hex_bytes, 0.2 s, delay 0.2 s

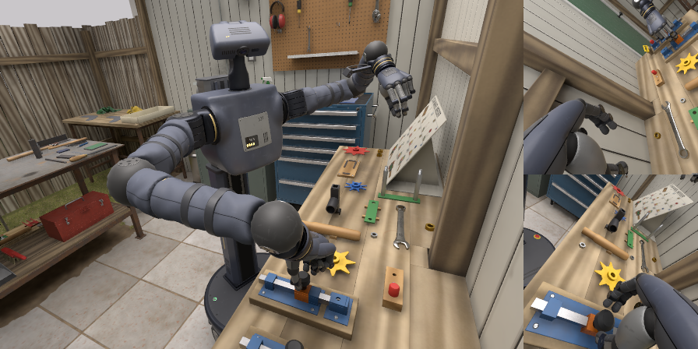R 53 425 409, 0 100 1, 60 0 80, 35, tips 15 22 125, 24 71 126, 6 72 125, -10 40 66, -21 39 60. L 391 206 809, 28 92 -26, 15 23 96, 47, tips 15 -16 124, 24 -78 126, 7 -78 125, -10 -40 66, -21 -39 59. Base. Camera 508, -3 42 90, 100 8 0

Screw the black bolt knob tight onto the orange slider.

80B7F88038028042F7A2380080080080080080080080080080080080080080080080080080080080080080B800800800800800800800800800800800800800800800800800800
